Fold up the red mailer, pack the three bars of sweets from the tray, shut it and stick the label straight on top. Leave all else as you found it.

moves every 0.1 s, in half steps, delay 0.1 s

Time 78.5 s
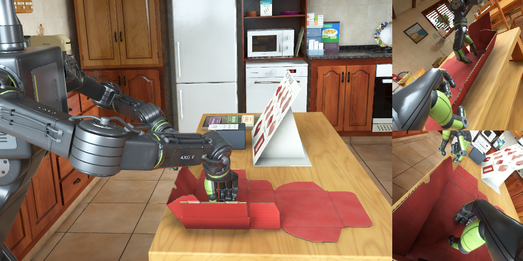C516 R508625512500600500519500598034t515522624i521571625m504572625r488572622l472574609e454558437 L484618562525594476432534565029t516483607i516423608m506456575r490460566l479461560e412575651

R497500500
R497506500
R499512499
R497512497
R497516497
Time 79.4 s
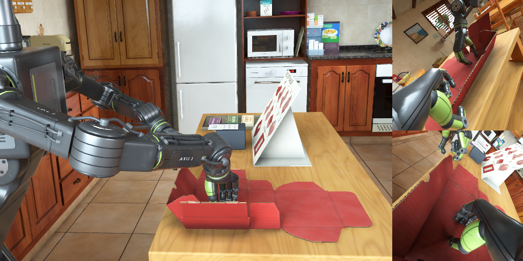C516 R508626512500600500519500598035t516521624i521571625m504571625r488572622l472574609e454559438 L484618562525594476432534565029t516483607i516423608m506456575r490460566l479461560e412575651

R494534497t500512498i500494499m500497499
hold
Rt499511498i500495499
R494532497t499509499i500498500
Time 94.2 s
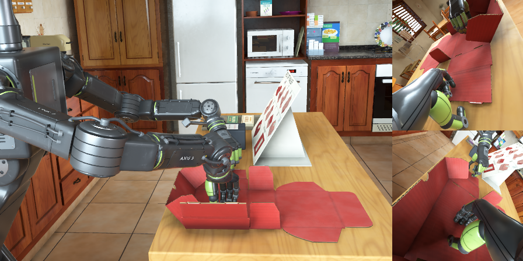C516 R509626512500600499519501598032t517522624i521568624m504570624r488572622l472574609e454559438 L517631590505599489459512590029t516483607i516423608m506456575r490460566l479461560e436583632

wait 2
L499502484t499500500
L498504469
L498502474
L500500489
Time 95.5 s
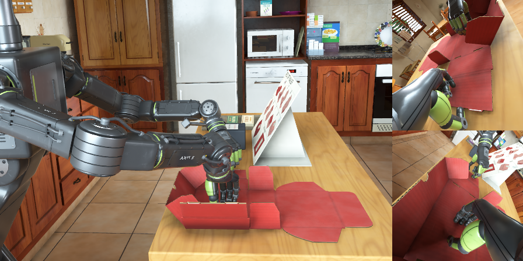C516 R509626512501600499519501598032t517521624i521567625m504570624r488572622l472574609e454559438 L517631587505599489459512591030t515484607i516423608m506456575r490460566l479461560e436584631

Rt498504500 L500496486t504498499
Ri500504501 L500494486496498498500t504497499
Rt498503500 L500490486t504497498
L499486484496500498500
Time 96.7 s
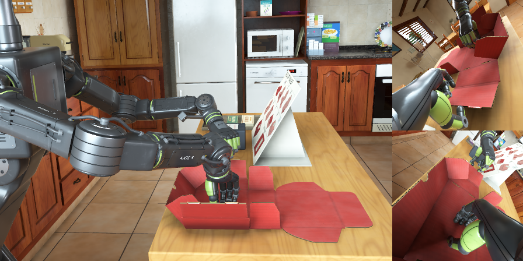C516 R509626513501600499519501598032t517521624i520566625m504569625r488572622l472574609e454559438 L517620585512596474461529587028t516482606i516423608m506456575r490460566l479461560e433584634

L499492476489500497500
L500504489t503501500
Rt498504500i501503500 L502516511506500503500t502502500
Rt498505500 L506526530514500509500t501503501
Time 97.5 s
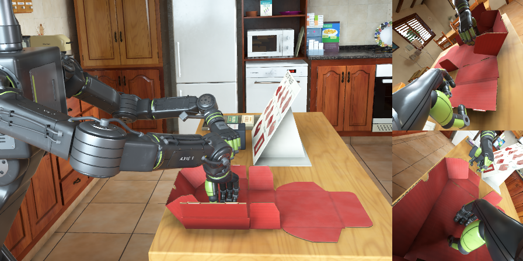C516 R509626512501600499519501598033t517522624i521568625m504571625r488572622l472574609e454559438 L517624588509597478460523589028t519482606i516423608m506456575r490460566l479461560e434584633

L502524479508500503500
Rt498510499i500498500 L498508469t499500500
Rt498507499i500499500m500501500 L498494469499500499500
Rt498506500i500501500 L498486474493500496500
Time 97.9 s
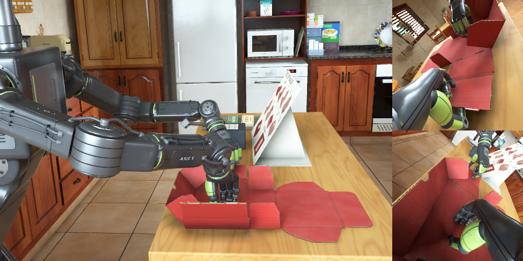C516 R509626512501600499519501598032t517522624i521568625m504569625r488572622l472574609e454559438 L517630585506599485459516590029t516484607i516423608m506456575r490460566l479461560e435585631

Rt498504500 L499478482489500494500
Rm500501500 L499472487485500492500
L499466490482500492500e485500511
Rt498505500 L499462490479500492500
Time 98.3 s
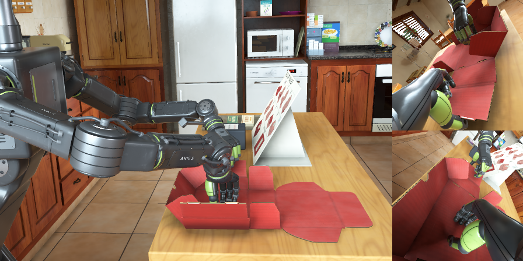C516 R509626512500600499519501598032t517522624i521569625m504570625r488572622l472574609e454559438 L517626580510597478460525588029t516484607i516423608m506456575r490460566l479461560e434586631

Rt498507499i500499500 L498460489478500491500
Rt498508499 L498462486478500491500
Rm500499500 L498458480479500489500
Rt499510499i500498500 L498452472480500491500t501500499
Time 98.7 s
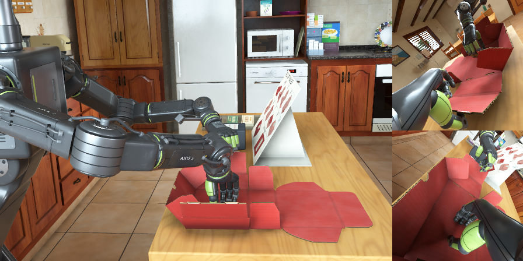C516 R509626512500600499519501598033t517522624i521568624m504570625r488572622l472574609e454559438 L516618578516592464462539584029t516484607i516423608m506456575r490460566l479461560e430587633

L496446457487500495500
L496442443
Rt498509499i500499500 L495444431504500502500
Rt498508499 L496452422508500503500
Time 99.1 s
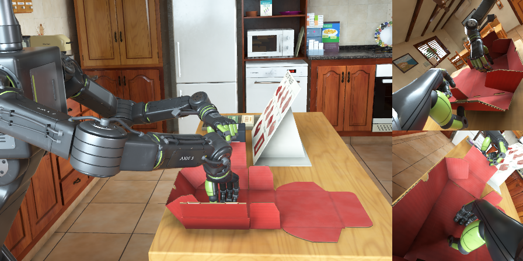C516 R509626512501600499519501598032t517522624i521568625m504569625r488572622l472574609e454559438 L515606568521586454465551579029t516483607i516423608m506456575r490460566l479461560e430588632

Rm500501500 L494464415508500506500
Rt498507499 L494476412508500506500
Ri500500501 L494494415510500505500t501499499
Rt499508499i500499500 L497506421508498503500m500501499
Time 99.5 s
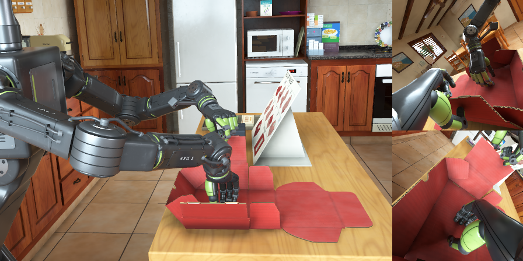C516 R509626512501600499519501598032t517522624i521568624m504570625r488572622l472574609e454559438 L514597551518590460463544582030t515484607i516423608m506456575r490460566l479461560e438585628

Rt499510499i500498500m500499500 L498510439507498504500
L500506456504500504500
Rt499510499 L503496480503500503500t503497499m500502498
L501484501503500503500e510484505
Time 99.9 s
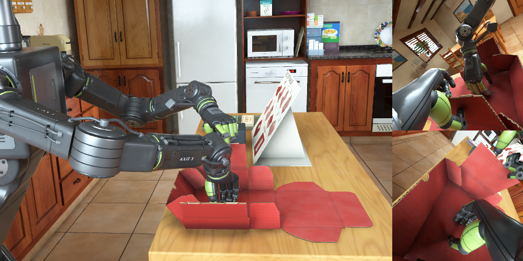C516 R509626512501600500519500598032t517522623i521568625m504569624r488572622l472574609e454559438 L512598538516593466463538585029t515484607i516423608m506456575r490460566l479461560e444585621

L502460520506502503500
Rt498508499i500499500m500501500 L502446528507504504500t501500500m500500501
Rt498508500 L502452526506504503500
Rt498507500 L504468519504502502500t500501500
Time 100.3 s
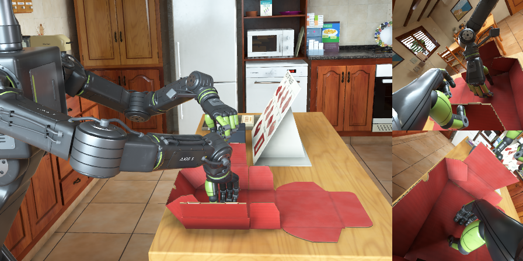C516 R509626512500600500519500598032t517522623i521568625m504569624r488572622l472574609e454559438 L512591541513594469463534587027t517482606i516423608m506457574r490460566l479461560e447579623

L503484509t499501500
L503494503501502501500
Lt499501500
Ri500500501
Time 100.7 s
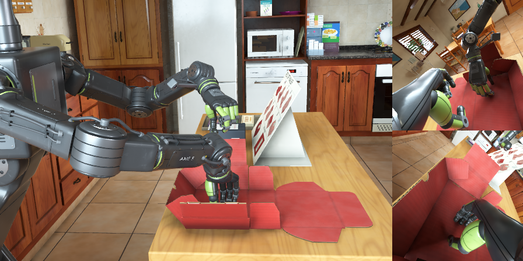C516 R509626512500600499519501598032t517522624i521568625m504570624r488572622l472574609e454559438 L513586543512595471464531588028t517483606i516423608m506457575r490460566l479461560e448576624

Rt498506499
Lt500502504i499497506
Rt498506500i500501500 Lt503509512i498488514
Lt500518516i499478515
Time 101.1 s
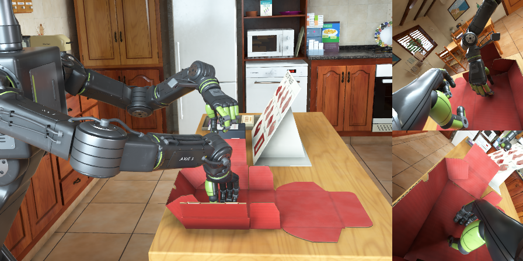C516 R509626512501600500519500598032t517521624i521568625m504570624r488572622l472574609e454559438 L513586543511595471464531588030t516484608i516422609m506457575r490460566l479461560e449576623

Lt499523511i501478508
Lt498518504
Lt500510500i501495500
Lt499504499
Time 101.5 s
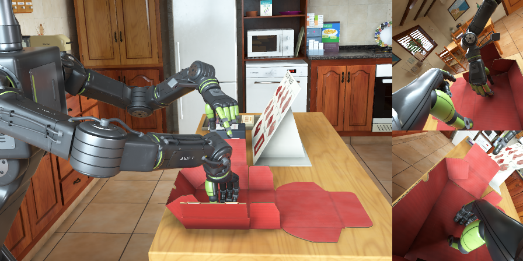C516 R509626512500600499519501598032t517522624i521568625m504570624r488572622l472574609e454559438 L513586543512595471464531588067t516508624i515396624m506457575r490460566l479461560e449576623

hold
Lt499501500
hold
Rt498504500
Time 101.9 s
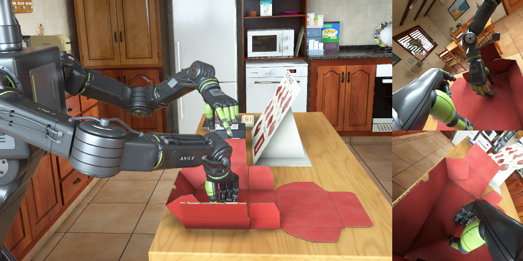C516 R509626512500600499519501598032t517522624i521568625m504570624r488572622l472574609e454559438 L513586543511595471464531588071t515512623i515394624m506457575r490460566l479461560e449576623

Ri500501500m500501500 Lt500489502i500505502
Rt498503500 Lt500488502i500511502
Lt500486500i500512501
Rt498505499 Lt500490500i500512500
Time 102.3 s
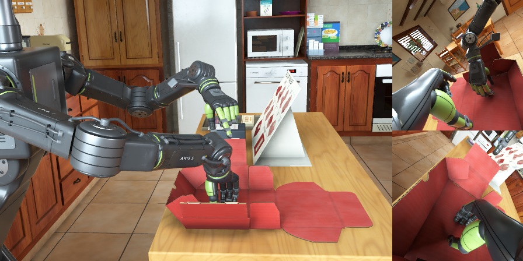C516 R509626512500600499519501598033t517522624i521569625m504570625r488572622l472574609e454559438 L513586543511595471464531588060t515503625i515401626m506457575r490460566l479461560e449576623

Rt498508499i500499500m500499500 Lt500490500i500510500
Rt499511499i500498500m500498500 Lt500487500i500512500
Rt499514498i500496500 Lt500489500i500511500
Rm500498500 Lt500490500i500511500
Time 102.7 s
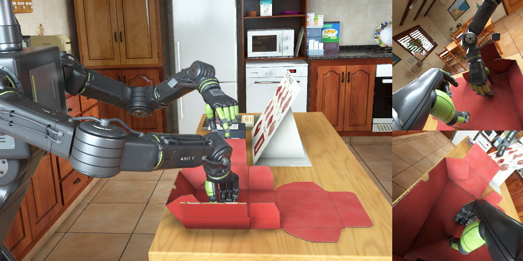C516 R509626512500600499519501598032t517522624i521569624m504570624r488572622l472574609e454559438 L513586543511595471464531588038t515489625i515416626m506457575r490460566l479461560e449576623

Rt499512498i500497499m500499500 Lt500491500i500512500
Rt498509499i500498500m500501500 Lt500491500i500506500
Rt498506499i500499500 Lt500497500i500506500
Rt498504500i500501500 Li500502500
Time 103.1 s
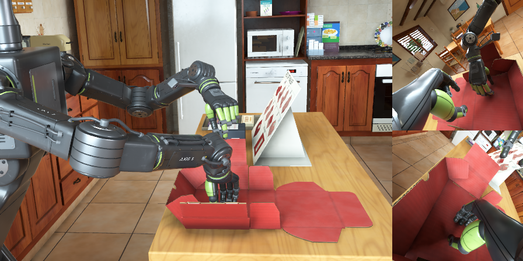C516 R509626512500600499519501598030t517523623i521567624m504568624r488572622l472574609e454559438 L513586543511595471464531588019t515477625i516430626m506457575r490460566l479461560e449576623

Rt498503501i500502501m500502501 Lt500494498i500509498m500499499l500500499
Rm500501501 Lt500499499i499502499m500499500
Rt498506500i500501501 Lt500494499i500506499m500500499
Rt498505500i500502500m500501500 L510504502501502499500t500501501i500497501m500500501l500500501
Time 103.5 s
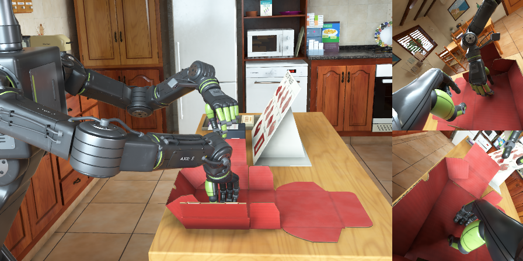C516 R509626512500600499519501598030t517523624i521567625m504569625r488572622l472574609e454559438 L513586543512595471464531588012t515473624i516436625m506456574r490460566l479461559e449576623

Rt498503500i500503500 L521508502506508497500i500497501
L538512506510516493500
Rt498502501i500503501 L554518507516520491500
R493536498 L565522511519524488500
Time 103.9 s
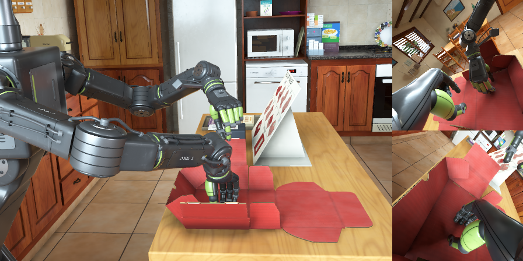C516 R509626512501600499519501598031t517523624i521567624m504570624r488572622l472574609e454559438 L517588544512596474471528591014t515474625i516433626m506456575r490460566l478461560e451575620

Rt498504500i500502501 L570524511520528487500
Rt498503500 L570524511520528487500
Rt498502500 L569526509520528487500
Ri500503500 L565534511519526488500
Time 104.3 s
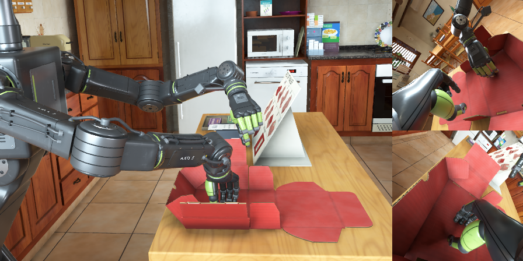C516 R509626512500600499519501598031t517522624i521567625m504570625r488572622l472574609e454559438 L532593547517597485492516598014t515474625i515433626m506456575r490460566l478461560e461568609

Rt498501500m500501500 L559542510516522488500
Rt498502500 L538554508513514491500
Rt498505500i500501501m500500501 L517564503
Rt498510499i500498500m500499500 L506564503503502497500
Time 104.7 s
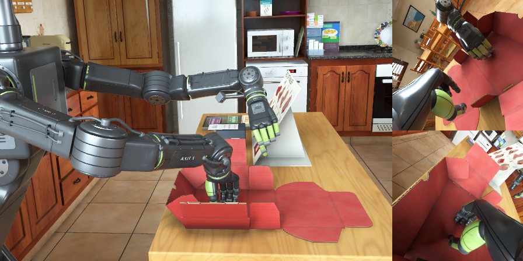C516 R509626512500600499519501598032t518522623i521568624m504570624r488572622l472574609e454559438 L544603549523597493509505599014t515474625i515433626m506456575r490460566l478461560e467559593

Rt499515498i500496500m500497500 L503556503
Rt498513498m500498500 L500544503
Rt498511499i500498500 L500532500
Rt498508499i500499500m500501500 L501516501
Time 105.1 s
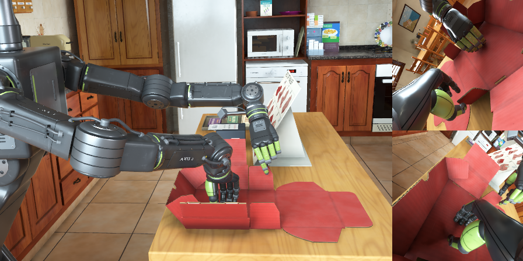C516 R509626512500600499519500598030t518523624i521568625m504568625r488572622l472574609e454559438 L544615549524597494510504599014t515474625i515433626m506456575r490460566l478461560e467562589

Rt498505500i499500500m500502500
Rt498504500i500501500
Rt498503500
Rt498502500m500501500
hold
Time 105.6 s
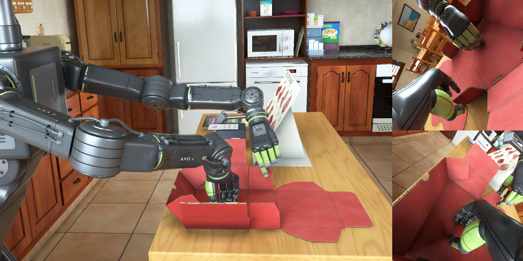C516 R509626512500600499519501598031t518523624i521568625m504570625r488572622l472574609e454559438 L544617549524597494510504599014t515474625i515433626m506456575r490460566l478461560e467562588

Rt498505500
Rt498509499i500499500m500499500
Rt498511499i500498500 L500500503
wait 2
Rt498508499i500498500
Rt498505499i500500501m500501500 Lt500494500i500506500
Rt498504500
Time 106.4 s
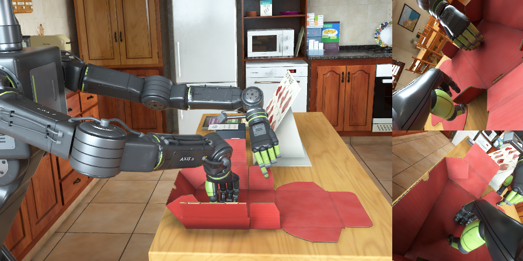C516 R509626512500600499519500598031t518523624i521568625m504569624r488572622l472574609e454559438 L544617549524597494510503599014t515474625i515433626m506456575r490460566l478461560e467562588

Rt498503500i500501500 Lt500494500i500506500
Rt498504500 Lt500495500i501506500
Lt500495500i501506500
Rt498507499i500499500 Lt500495500i501507500
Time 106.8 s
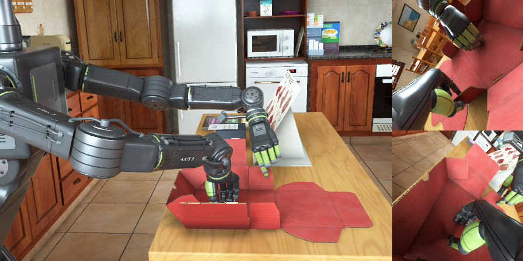C516 R509626512500600500519500598032t518522623i521568624m504570624r488572622l472574609e454559438 L544617549524597494510504599002t515466625i516441626m506456575r490460566l478461560e467562588

Rt498511499i500498500m500499500 Lt500495500i501506500
Rt498512499i500497500m500498500 Lt499495500i500505499
Lt500497499
Rt498510499i500498500 Lt501491497i501510497m500500498l500500499
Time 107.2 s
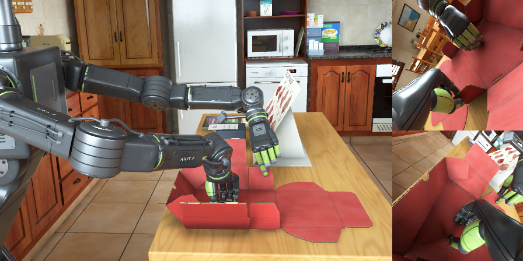C516 R509626512500600500519500598030t518523624i521568625m504569624r488572622l472574609e454559438 L544617549524597494510504599000t515462625i516447626m506456575r490460566l478461560e467562588

Rt498507499i500499500m500501500 Lt502483493i503518493m500500497r500500497l501500497
Rt498505500i499500500 Lt503477490i505524488m500500497
Rt498504500i500501500m500502501 Lm500500497r500500497l501499497
Rt498503500 Li502524488m500500497r500500497l501499497
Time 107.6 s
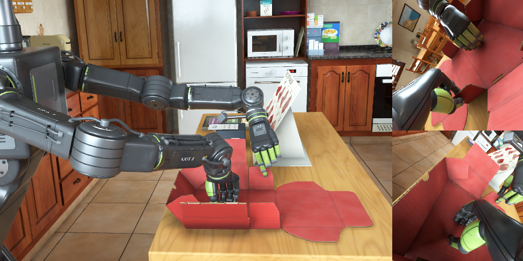C516 R509626512500600500519500598031t518523624i521568625m504569624r488572622l472574609e454559438 L545617549524597494510504599000t516460624i518448626m506456572r490460563l479461557e467562588

Rt498502500 Li504524489m500500497
Lm500500497r500500497l500500498
Rt498503500
Rt498506500i500500501m500501500 Lm500500497r500499497l500500498
Rt498508499i500499500 L497496500501500501500
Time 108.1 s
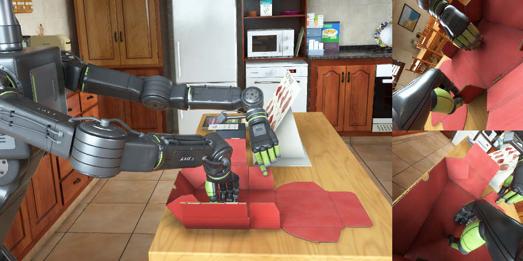C516 R509626512500600499519501598031t518522623i521568624m504569625r488572622l472574609e454559438 L544617549524597494510504599000t515460624i517448626m506456568r490460560l479460554e467562588

L489488500504500502500m500500497l500499498
Rt498507499 L475482499508498503500
Rt498507500 L459480500510496505500m500499498r499499499l500499499
Rt498509499m500499500 L449484501e478526564
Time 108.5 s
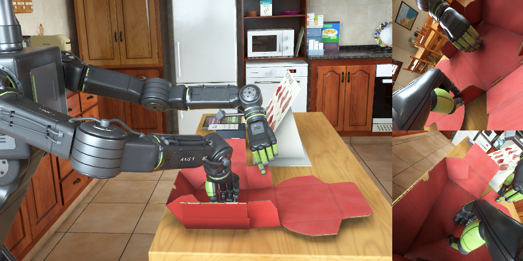C516 R509626512500600500519500598031t518523623i521568624m504570624r488572622l472574609e454559438 L542615549523597498509500600000t515460624i517448626m506456564r490459557l478459552e466565593

Rt498510499i499498500 L446492504501498501500
L453496503499498496500r500499499l500499499
Rt497507499i500499500 L465504500499500490500
Rt497506500 L475508499498502486500
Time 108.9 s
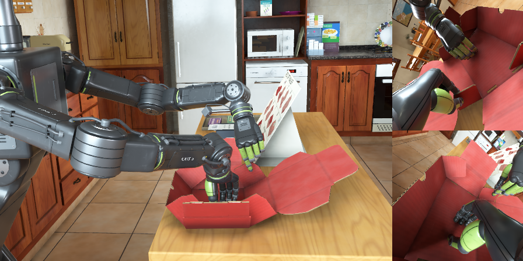C516 R508626512500600500519500598030t518524623i521568624m504569624r488572622l472574609e454559438 L533612550524597501507497600000t514460624i517448626m506455563r490458557l478459551e460571606

Rt497504500i500500501m500501500 L479510501496502484500
L479512501496500484500
Rt497503500i500501500 L479512501499500484500
Rt497502500 L479514501499502484500t507478491r500499500
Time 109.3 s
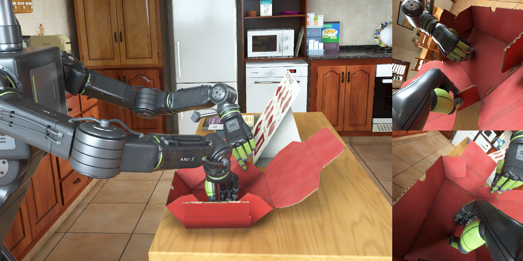C516 R508626512500600500519500598030t518524623i521567625m504570624r488572622l472574609e454560438 L529612550538592499506499600000t513460624i516448626m506455563r490458556l478458551e454576614

Rm500501501 L479514501499502484500
Rt497504501m500500501 L480516502499500484500
Rt497508499i499498500m500499500 L482518501498500483500
Rt497510499 L483518502498502483500
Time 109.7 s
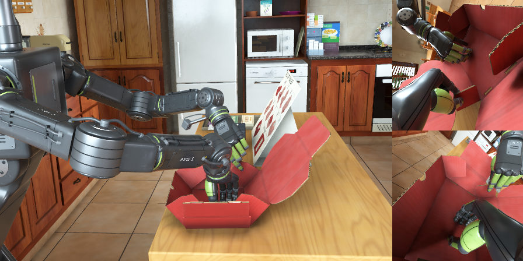C516 R508626512500600500519500598030t519524623i521568624m504570624r488572622l472574609e454560438 L526612550551586498506499600000t514460624i516448626m506455563r490457556l478458551e448580620

Rt497508499 L483518502499502484500
Rt497507499i500499500 L484520501501500483500
Rt497505500 L484520501501500483500
Rt497503500i500500501m500501500 L486520502500500486500
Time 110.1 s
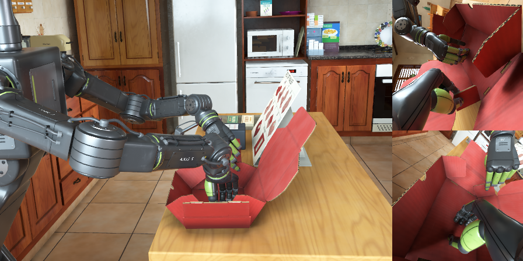C516 R508626512500600500519500598029t518525623i521568624m504569624r488572622l472574609e454560438 L523613550563577496506500600000t514460624i516448626m506455563r490457556l478458551e442583625

Ri500501501 L489518502499500490500
Rt497502501m500501501 L493516501500500494500
Rt497502501
hold
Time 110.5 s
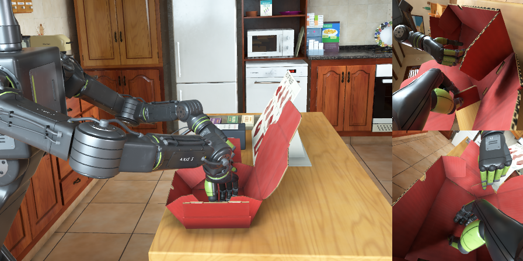C516 R508626512500600500519500598030t518524623i521567625m504570625r488572622l472574609e454560438 L521613550571570496506500600000t514460624i517448626m506455563r490457556l478458551e438586628

Rt497500500i500503500 L500514500500502503500
Rm500501500
hold
R494530497t497501501 L496514501501498504500t508470485i507532483
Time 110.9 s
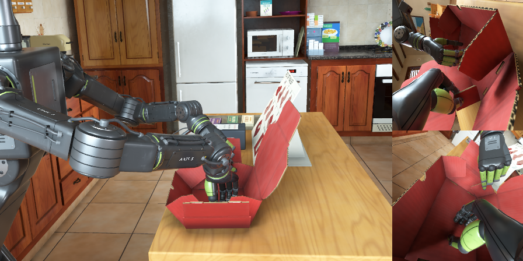C516 R508626512501600500519500598030t518524623i521568624m504570625r488572622l472574609e454560438 L521613550572570495507500600000t514460624i517448626m506455563r490457556l478458551e438586628

R493516496t497505500i500500501m500500501 L490514504501496501500t509467483i508534480
R492492497500498500500t498509499i500498500m500498500 L486516508501494501500i508535480
R492456500500496500500t498507499i500498500m500498500 L480518508501492501500
R491418503501494499500t499494501i500504500m500501500 L474520508501494499500
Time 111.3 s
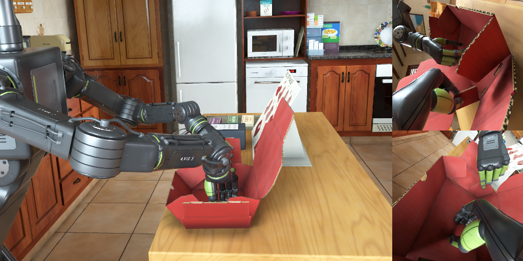C516 R508625512500600499518501598026t516528623i521568625m504570625r488572622l472574609e454559437 L520614551572569497504501600000t514459624i517448626m506455563r490457556l478458551e436587629

R489400502501494499500i500505501e503448486 L473520506501496499500
R487414504 L479518504500498500500
R491456503501498501500
Rm500501500 L497510503
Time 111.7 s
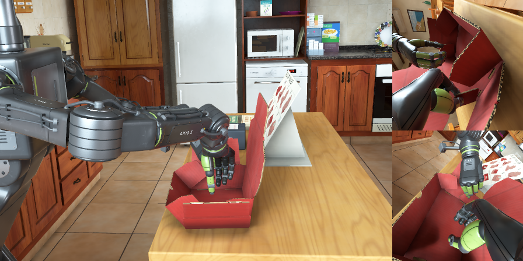C516 R506607513501600500515500599033t515523624i521572625m504571625r488572622l472574609e454550434 L515616552574568499501501600000t514460624i517448626m506455563r490457556l478458551e431589631

hold
hold
R497498500 L497498500500500500500
hold
